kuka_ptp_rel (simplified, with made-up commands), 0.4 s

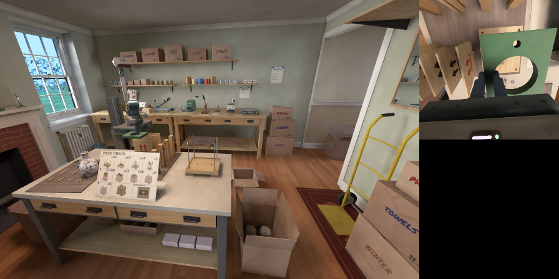R joints 48 53 -17 52 13 77 -60, 446 -549 313, -1 -1 -100, -2 -100 1, 15. Torso joints 608. Base. Camera 1191 -1697 725, -13 92 -36, 99 14 -2

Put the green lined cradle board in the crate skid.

GRIP(0.0)
SET_base({forward 96.9, left 0.0, turn_left 0.00})
